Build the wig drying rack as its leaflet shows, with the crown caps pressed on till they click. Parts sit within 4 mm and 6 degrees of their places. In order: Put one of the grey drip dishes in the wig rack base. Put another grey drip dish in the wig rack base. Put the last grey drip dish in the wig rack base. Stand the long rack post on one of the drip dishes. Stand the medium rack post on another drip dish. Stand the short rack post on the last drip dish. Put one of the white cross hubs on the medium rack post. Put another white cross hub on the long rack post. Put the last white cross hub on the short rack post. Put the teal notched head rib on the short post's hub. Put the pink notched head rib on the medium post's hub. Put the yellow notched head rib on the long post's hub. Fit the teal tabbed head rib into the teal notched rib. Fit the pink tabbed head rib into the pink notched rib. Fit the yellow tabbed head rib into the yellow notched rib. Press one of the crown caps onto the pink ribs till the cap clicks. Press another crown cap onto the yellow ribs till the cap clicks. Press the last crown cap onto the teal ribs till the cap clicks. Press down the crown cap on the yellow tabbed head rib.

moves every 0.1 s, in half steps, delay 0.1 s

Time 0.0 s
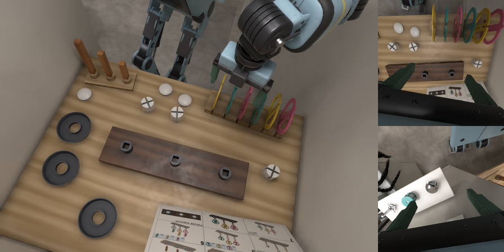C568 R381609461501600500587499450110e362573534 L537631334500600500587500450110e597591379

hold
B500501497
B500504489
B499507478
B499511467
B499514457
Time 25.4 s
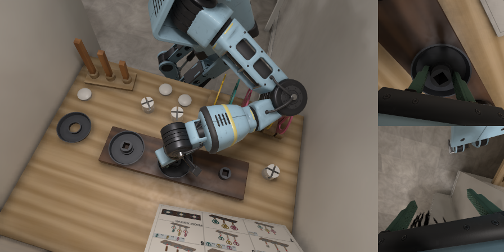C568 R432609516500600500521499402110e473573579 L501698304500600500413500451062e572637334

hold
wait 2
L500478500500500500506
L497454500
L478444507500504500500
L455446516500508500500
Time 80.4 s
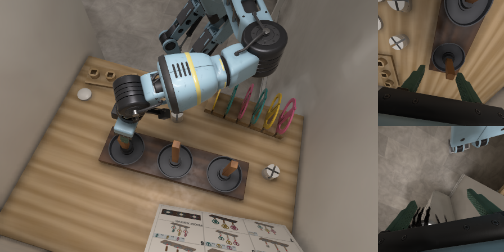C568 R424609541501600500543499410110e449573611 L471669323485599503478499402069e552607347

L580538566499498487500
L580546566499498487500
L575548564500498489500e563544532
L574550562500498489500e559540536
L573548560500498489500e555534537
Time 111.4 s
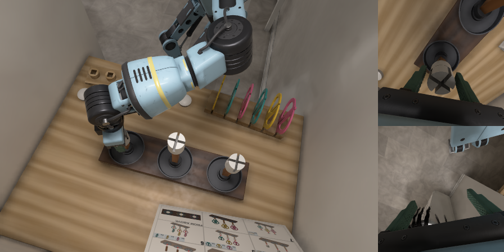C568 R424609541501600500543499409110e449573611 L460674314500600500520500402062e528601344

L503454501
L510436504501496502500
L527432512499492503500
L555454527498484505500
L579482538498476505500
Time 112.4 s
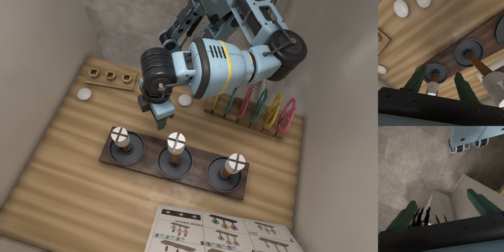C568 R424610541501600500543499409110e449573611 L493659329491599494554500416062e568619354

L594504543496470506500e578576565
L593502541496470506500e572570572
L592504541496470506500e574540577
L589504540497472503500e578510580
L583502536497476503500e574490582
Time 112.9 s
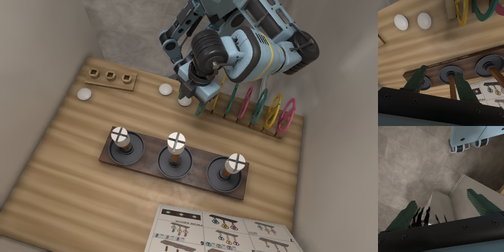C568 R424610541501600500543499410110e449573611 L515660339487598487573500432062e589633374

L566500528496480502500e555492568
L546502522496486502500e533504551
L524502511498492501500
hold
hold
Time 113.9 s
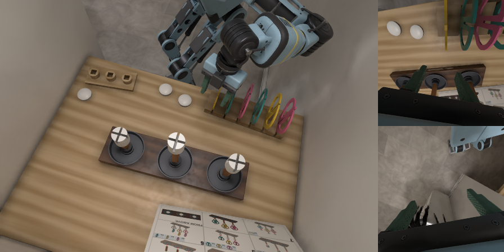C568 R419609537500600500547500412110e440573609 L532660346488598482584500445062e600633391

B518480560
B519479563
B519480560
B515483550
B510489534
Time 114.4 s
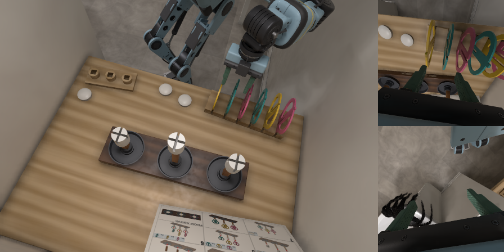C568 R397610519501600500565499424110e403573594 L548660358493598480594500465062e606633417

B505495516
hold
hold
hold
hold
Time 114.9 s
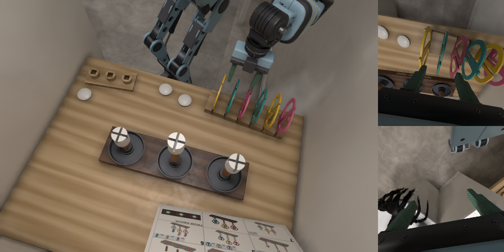C568 R395609517501600500567499426110e398573592 L551660359493598480594500467062e607633420

hold
hold
hold
L498524498500500500468
L496548498500502500500
L498564498
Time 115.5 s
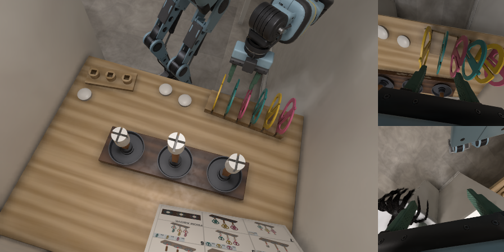C568 R395609517501600500567499426110e398573592 L550664359493598480594500467048e607634421

L498570500
L498564500
L500550500500500500500
L500528500
L500510500
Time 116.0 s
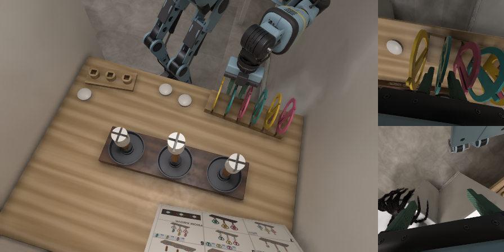C568 R395609517501600500567499426110e398573592 L550679359493598480594500466030e607637424

hold
hold
L500500500500500500470
hold
hold
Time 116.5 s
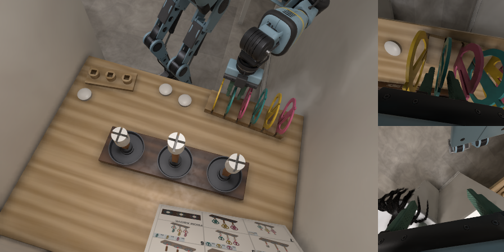C568 R395609517501600500567499426110e398573592 L550680359493598480594500466013e607637424

hold
hold
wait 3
L500476500
L500448500
L492422497500504500500
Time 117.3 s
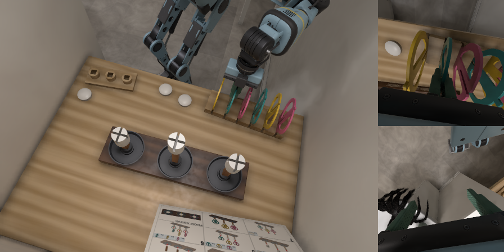C568 R395609517501600500567499426110e398573592 L550676359493598480594500466005e607636423

L483408492500508500500
L477400488500512500500e496456442
L472398485500514500500e493438434
L468398483502514500500e487438429
L464398482500516500500e481442430
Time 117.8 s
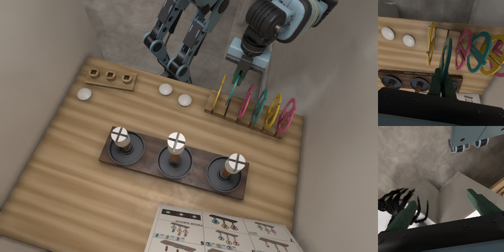C568 R395610517501600500567499426110e398573592 L545650356491598481591500458005e605625408

L456404478500520500500
L445414473500526500500
L426436463500534500500
L411460455500540500500
L405480453500542500500
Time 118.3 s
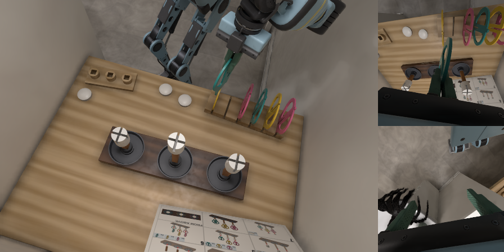C568 R395609517501600500567499426110e398573592 L529628348487598485577500437005e592613385

L403492452498544500500
L401498452498546500500
L401502452498546500500
L402504450498544502500
L402504450498546502500
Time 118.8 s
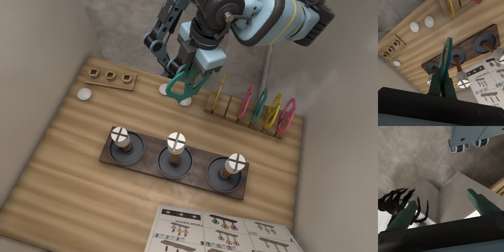C568 R395609517501600500567499426110e398573592 L502627335482598492544500410005e573604369

L402504450498546500500e413482455
L403506452498546500500e408482461
L403510452498546500500e402472468
L404506449498544502500
L409510451498542502500
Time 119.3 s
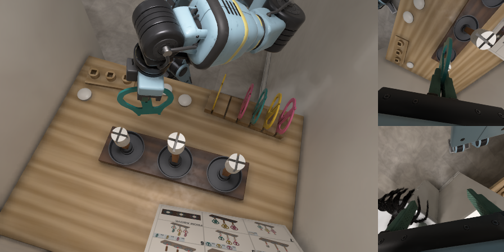C568 R395609517501600500567500426110e398573592 L475628322480598500502501400005e546597359

L417516456498538500500
L445526469498526500500
L472532483498514500500
L493524493498506500500
hold
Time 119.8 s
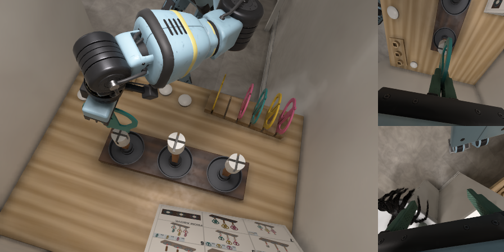C568 R395609517501600500567499426110e398573592 L460634314480598505476501403005e530597357

hold
hold
L500500498
L498502498
L496506498
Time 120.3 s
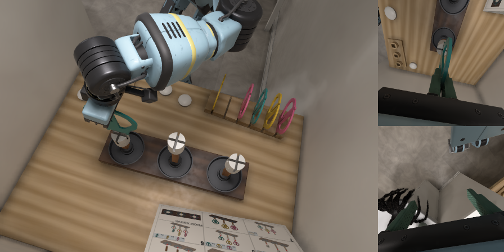C568 R395609517501600500567499426110e398573592 L459634314480598505476500403005e530597357

L498508498
L500510498
L500510500
L500512500
L500510500
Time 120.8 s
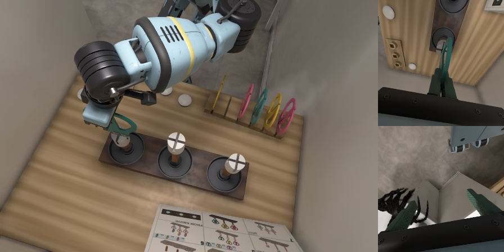C568 R395609517501600500567499426110e398573592 L459637314480598505476500403005e530598357

L500510500
L500510500
L500510500
L502510500
L502510500
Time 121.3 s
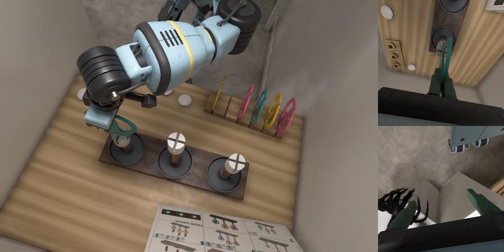C568 R395609517501600500567499426110e398573592 L459640314480598505476500403005e531599356

L500510500
L500510500
L500510500
L500510500
L500510500
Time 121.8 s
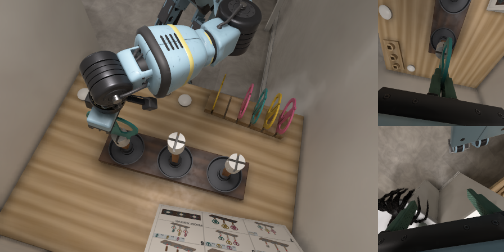C568 R395609517501600500567499426110e398573592 L459643314480598505476500403005e531600356

L500512500
L500510500
L500510500
L500510500
L500510500
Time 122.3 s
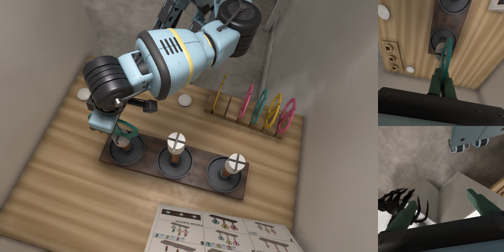C568 R395609517501600500567499426110e398573592 L459646314480598505476500403005e532601356

L500508500
L500508500
L500508500
L500508500
L500510500e504496502
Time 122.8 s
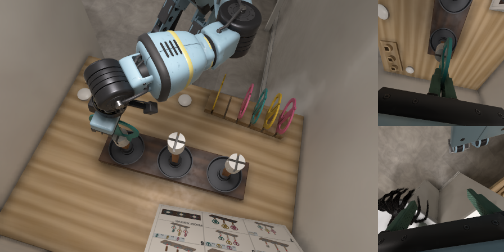C568 R395609517501600500567499426110e398573592 L459647314480598505476500403005e532601356

L500500498
L500500498
hold
hold
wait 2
L500502500500500500521
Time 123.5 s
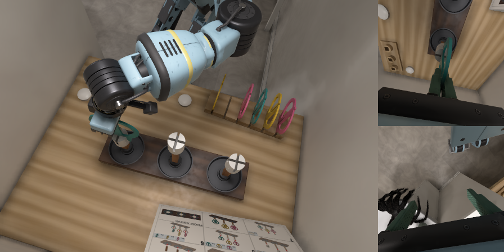C568 R395609517501600500567499426110e398573592 L459647314480598505476500403005e532600356

hold
hold
hold
hold
hold
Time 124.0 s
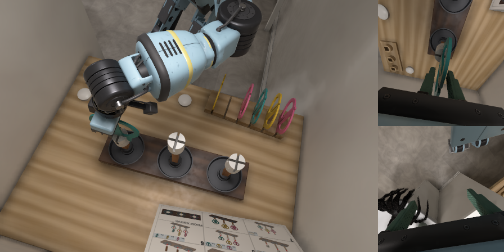C568 R395609517501600500567499426110e398573592 L459647314480598505476500403026e532600356

hold
L500474500500500500505e500496500
L502448500e498488502
L513428505500494500500
L527422513500488500500
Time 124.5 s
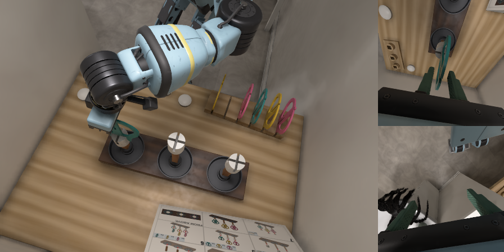C568 R395609517501600500567499426110e398573592 L460638314480598505478500402031e532597357

L561450526500476500500
L588482535500464500500
L605508540502458500500
L603518540502458500500
L601526542502458500500
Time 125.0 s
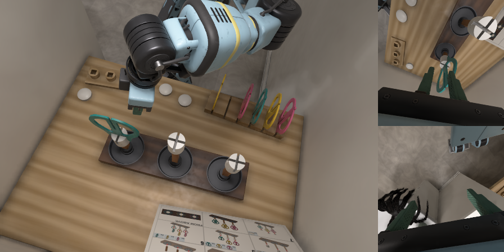C568 R395609517501600500567499426110e398573592 L485633324479598497514500401031e558599362

L599530542502458500500
L601532540502458500500
L601532540502460500500
L601534540502460500500
L601534540502460500500e579544568
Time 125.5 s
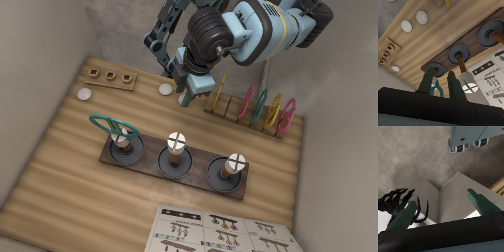C568 R395609517501600500567499426110e398573592 L510641334481598490547500412031e583611376

L601534540502458498500e574540575
L599534540500460498500e564540580
L599534540500460500500e559540586
L599534540500460500500e554538593
L601536540502460500500e546534596
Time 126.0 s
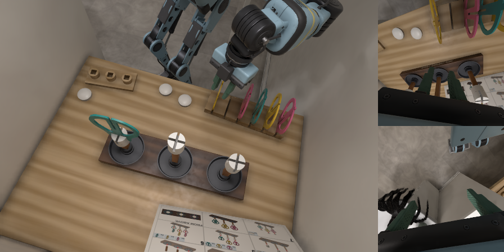C568 R395610517501600500567499426110e398573592 L537650345487598483577500436031e601622399

L598534538502460500500e538530597
L596534536502462500500e530526595
L586534535500466500500
L559538526500476500500
L529538513500488498500
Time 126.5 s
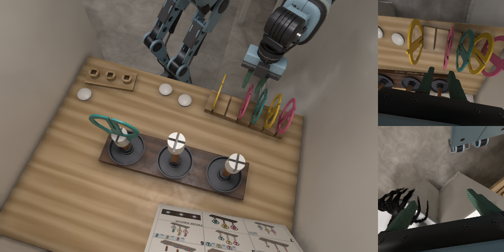C568 R395609517501600500567499426110e398573592 L560660355492598480593501464031e609629424

L510524503502494498500
hold
L500500500500500500500
hold
L500502500
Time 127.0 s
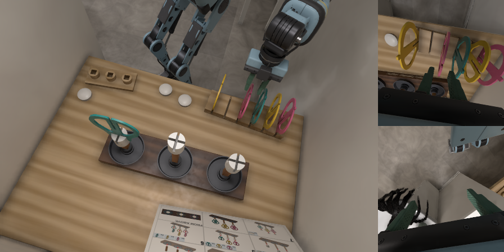C568 R395609517501600500567499426110e398573592 L562663355493598480594500466031e609630426

L502520498
L504540498
L502554498
L502560500
L500554500
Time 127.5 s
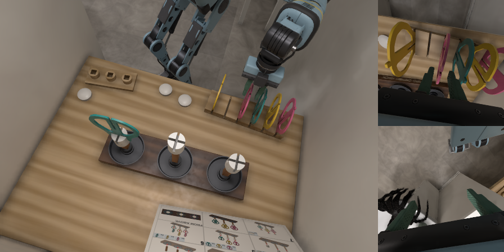C568 R395609517501600500567499426110e398573592 L562674355493598481594500466031e609632428

L500544500
L500524500
L500508500
hold
hold
L500500502500500500469
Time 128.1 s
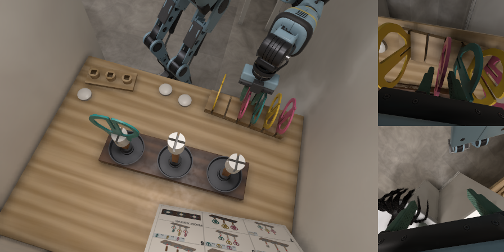C568 R395609517501600500567499426110e398573592 L562680355493598481594500466031e608633429

hold
L500500500
hold
hold
hold
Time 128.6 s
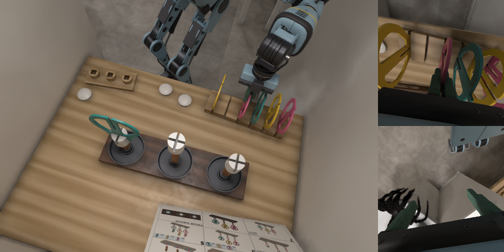C568 R395609517501600500567499426110e398573592 L562680355493598481594500466005e608633429

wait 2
L500478500
L500454498500502500500
L492436485500510500500
L483426470500522500500
L473424450500534500500
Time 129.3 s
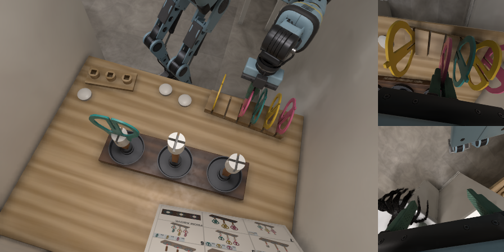C568 R395609517501600500567499426110e398573592 L560667351491598481591500459005e608631423

L467430437500542500500
L463434433500546500500
L461434432498548500500
L461432430498550498500e465462413
L463434431498550498500e459458416
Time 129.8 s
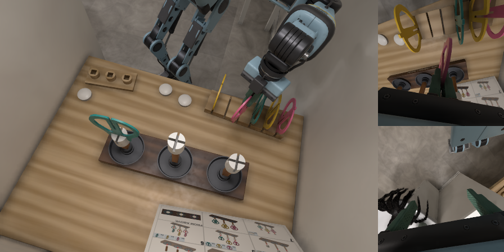C568 R395609517501600500567499426110e398573592 L549646332484598488561500421005e601622399

L463436431500550500500e456458422
L463436431500548500500
L463434429498550500500
L463436429498550500500
L463440429498550498500
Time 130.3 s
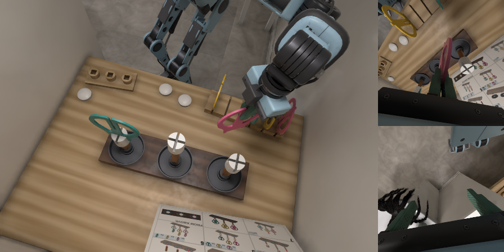C568 R395609517501600500567499426110e398573592 L539629313479598497518501402005e585610377

L462444427498550498500
L465460429498548498500
L467478433498546498500
L472490441498540500500
L479498452498532500500
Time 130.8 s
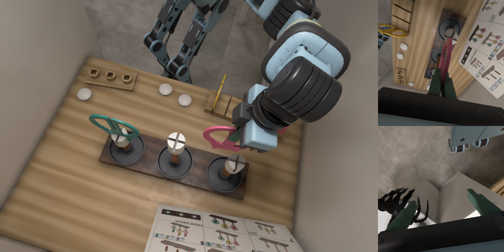C568 R395609517501600500567499426110e398573592 L530621295479598506476501403005e559597363

L489504471496520498500
hold
L504502498
hold
hold
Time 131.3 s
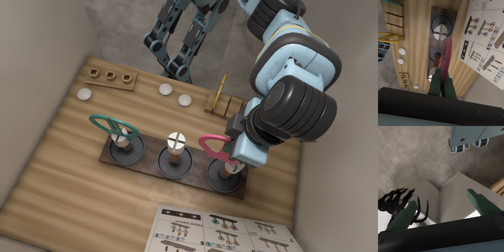C568 R395609517501600500567499426110e398573592 L529622293480598506470500405005e553594361

B500501506
B500502518
B499503526
B499503521
hold
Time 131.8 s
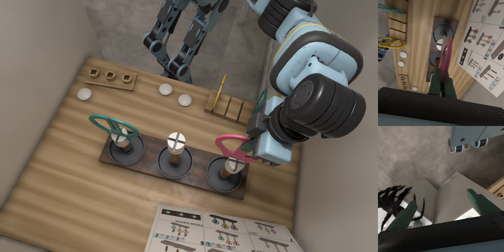C568 R395609510501600500572500430110e394573585 L542622294480598505476500403005e562594364

hold
hold
hold
hold
hold
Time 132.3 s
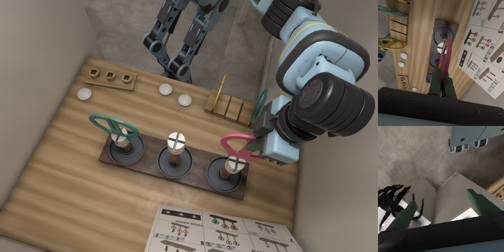C568 R395609510501600500572499430110e394573585 L542622294480598505476500403005e562594364

L500502498
L500506498
L500508498
L502510498
L500512500
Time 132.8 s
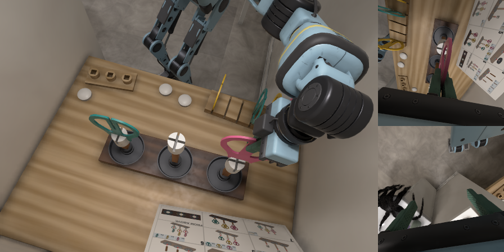C568 R395609510501600500572499430110e394573585 L542624294480598505476500403005e562595364

L500512500
L500510500
L500510500
L500512500
L500512500
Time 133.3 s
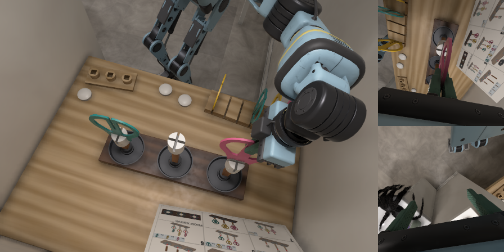C568 R395609510501600500572499430110e394573585 L542627294480598505476500403005e564597364

L500510500
L500510500
L500510500
L500512500
L500512500
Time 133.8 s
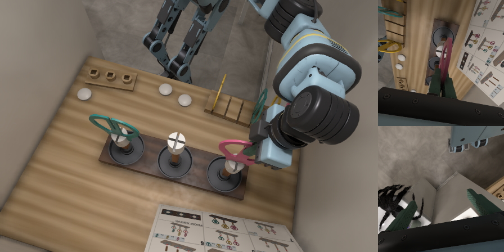C568 R395609510501600500572499430110e394573585 L542630294480598505476500403005e565598364

L500512500
L500510500
L500510500
L500510500
L500510500
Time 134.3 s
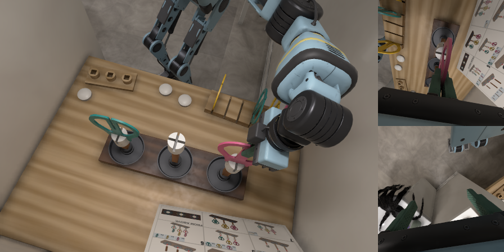C568 R395609510501600500572499430110e394573585 L542633294480598505476500403005e566600364

L500512500
L500512500
L500510500
L500510500
L500510500
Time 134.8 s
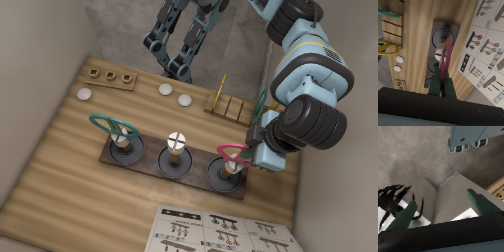C568 R395609510501600500572499430110e394573585 L542636294480598505476500403005e567601365

L500508500
L500508500
L500508500
L502510500
L500500498
